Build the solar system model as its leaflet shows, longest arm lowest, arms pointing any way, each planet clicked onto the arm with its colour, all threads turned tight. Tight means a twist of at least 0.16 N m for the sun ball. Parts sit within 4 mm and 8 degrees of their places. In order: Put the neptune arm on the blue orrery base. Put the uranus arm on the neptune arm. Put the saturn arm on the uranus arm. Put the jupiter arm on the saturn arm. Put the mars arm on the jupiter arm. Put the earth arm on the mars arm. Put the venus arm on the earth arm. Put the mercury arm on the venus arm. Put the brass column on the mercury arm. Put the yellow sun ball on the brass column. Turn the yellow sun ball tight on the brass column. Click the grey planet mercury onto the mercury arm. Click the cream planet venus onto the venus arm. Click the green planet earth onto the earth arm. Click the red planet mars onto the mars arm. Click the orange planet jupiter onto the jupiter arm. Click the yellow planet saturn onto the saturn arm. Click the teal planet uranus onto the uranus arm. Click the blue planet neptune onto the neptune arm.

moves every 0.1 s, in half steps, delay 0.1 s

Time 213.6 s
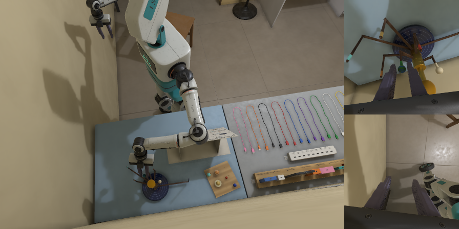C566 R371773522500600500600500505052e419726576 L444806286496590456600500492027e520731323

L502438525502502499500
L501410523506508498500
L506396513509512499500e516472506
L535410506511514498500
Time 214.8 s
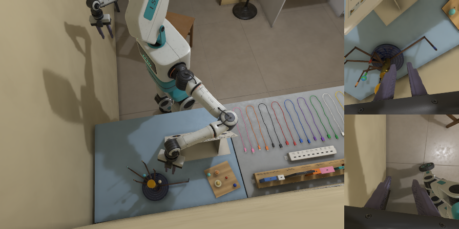C566 R371773522500600500600500505052e419726576 L489793289491597476593500465027e559733344

L615546498508514495500e547518555
L612546497508512495500e541512552
L612546497508512495500e532510546
L614544496508514495500
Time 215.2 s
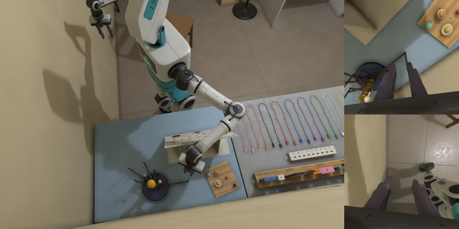C566 R371773522500600500600500505052e420725576 L514804289492598484589500455027e569737356

L615546498508514495500
L615546498508512495500e516506528
L612544497508512495500e511510521
L614544496507514493500
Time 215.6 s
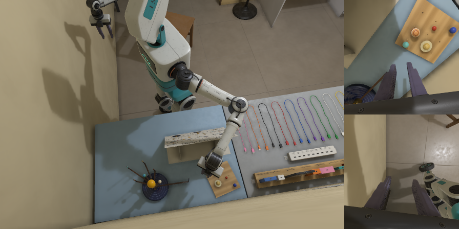C566 R371774522500600500600500505052e420726576 L540814288494599492584500446027e572738362

L614546496507514493500
L612546497507514493500
L607548496507514493500e490512485
L573552499506512494500e487520480
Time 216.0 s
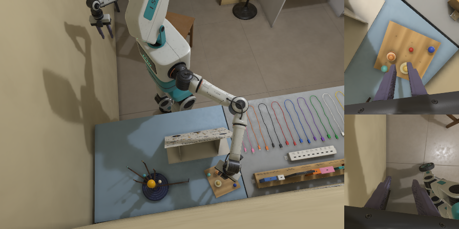C566 R371773522500600500600500505052e419726576 L565825287498600498578501438027e572739361

L533552500504508495500e488516484
L511532498
hold
L500500500499500498500
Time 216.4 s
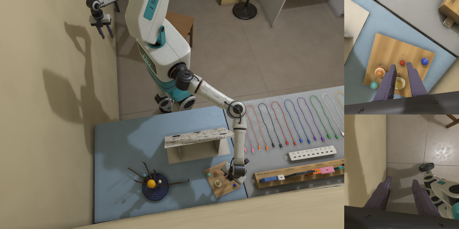C566 R371773522500600500600500505052e419726576 L569832287500600500576501435027e570741358

hold
L500504500
L499530498
L499554498
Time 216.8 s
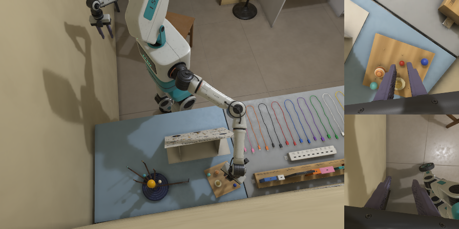C566 R371774522500600500600500505052e419726576 L569835287500600500576500435027e569742358

L501552497
L501538497
L500520500
hold
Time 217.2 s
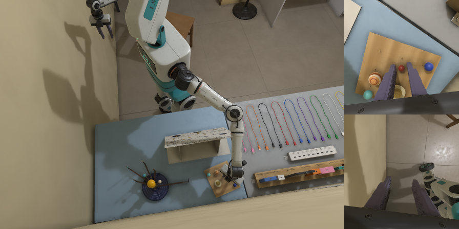C566 R371773522500600500600500505052e419726576 L569843287500600500576500435027e567745355

hold
hold
L500500500500500500473
hold
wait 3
